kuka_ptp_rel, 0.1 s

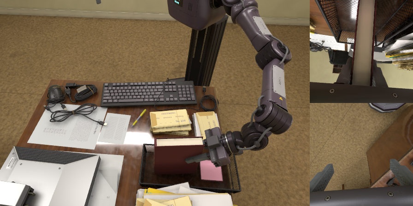R joints -16 140 28 104 -79 47 129, 443 -318 310, 0 0 -100, 0 100 0, 110. L joints 51 65 -37 47 -65 32 28, 620 511 128, 67 -55 -50, 63 78 -1, 30. Torso joints 631. Camera 932 691 790, -43 -48 -76, -75 66 1

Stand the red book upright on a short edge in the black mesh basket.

R: PTP_REL {A1 -0.11, A2 0.10, A3 0.05, A4 -0.09, A5 0.03, A6 0.03, A7 0.03}
L: PTP_REL {A1 0.19, A2 -0.28, A3 -0.38, A4 -0.56, A5 0.08, A6 0.15, A7 -0.33}
L: GRIP(0.0)
